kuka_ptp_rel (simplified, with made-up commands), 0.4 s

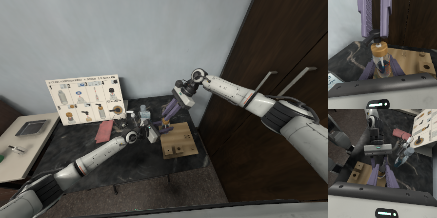R joints 67 27 -72 69 -77 76 -72, 516 -40 884, -16 57 -80, 96 28 1, 24. L joints 28 23 -59 81 -111 19 -36, 527 -59 775, 47 -77 -43, -85 -52 0, 47. Torso joints 382. Base. Head -4 48. Camera 148 -5 1349, 67 -4 -74, -7 -100 0

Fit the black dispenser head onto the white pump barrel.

R: PTP_REL {A1 -0.69, A2 -0.09, A3 -0.18, A4 -0.46, A5 -0.20, A6 -0.53, A7 -0.71}
R: GRIP(11.9)
L: PTP_REL {A1 0.06, A2 -0.02, A3 -0.03, A4 -0.09, A5 0.17, A6 0.00, A7 -0.10}
L: GRIP(40.7)
